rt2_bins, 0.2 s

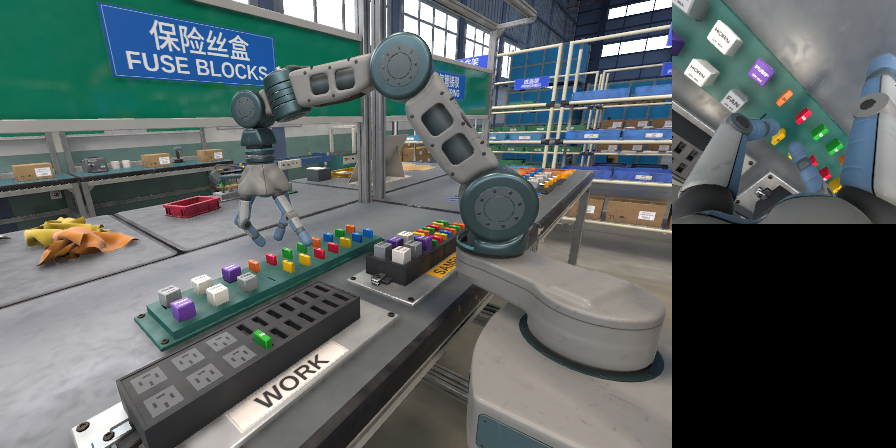R 617 91 104, -1 0 -100, -5 -100 0, 24, tips 0 -22 157, 124 0 138, 0 22 157, -124 0 138. Base. Camera 69 504 326, 62 -73 -29, -77 -64 -4

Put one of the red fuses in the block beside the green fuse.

0 144 115 113 128 128 128 216 128 128 128 128 128 128 128 128 128 128 128 128 128 128 128
